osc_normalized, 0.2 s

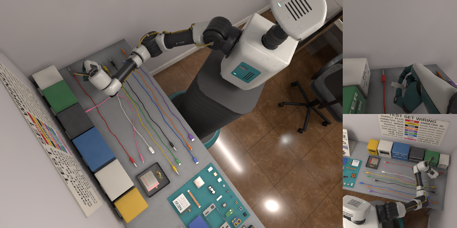R 335 -660 69, 23 -36 -91, -84 -55 1, 4, tips 17 32 107, 21 58 109, 7 45 62, -10 43 55, -22 42 51. Base. Camera 670 -191 1118, -35 1 -94, -47 86 18

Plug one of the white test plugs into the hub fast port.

[-0.013, -0.005, 0.001, 0.000, 0.000, 0.000, 1.00, 0.000, 0.000, 0.000, 0.000, 0.000, 0.000, 0.000, 0.000, 0.000, 0.000, 0.000, 0.000, 0.000, 0.000, 0.000, -0.170, -0.084, 0.043]
